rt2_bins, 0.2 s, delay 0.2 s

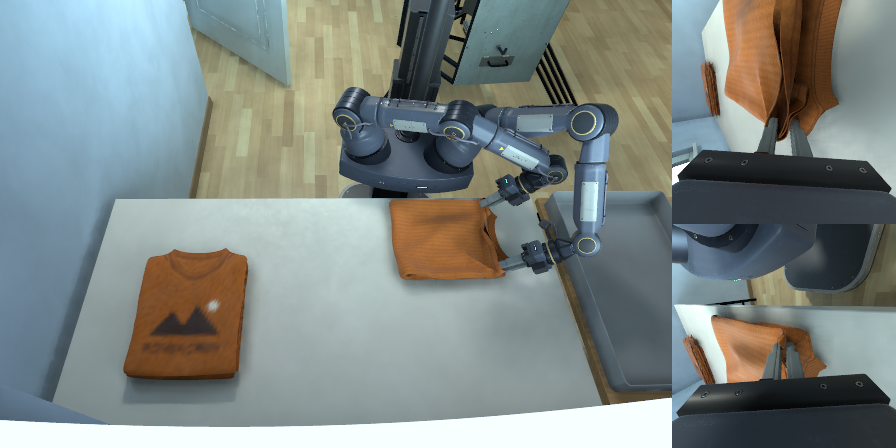R 264 253 37, 9 -64 -76, -11 76 -65, 7. L 486 287 36, 11 -78 -62, -9 61 -79, 18. Base. Camera 1115 -173 1132, -55 -3 -84, -11 99 3

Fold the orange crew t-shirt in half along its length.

0 126 139 129 144 130 128 185 126 138 129 145 130 128 189 128 128 128
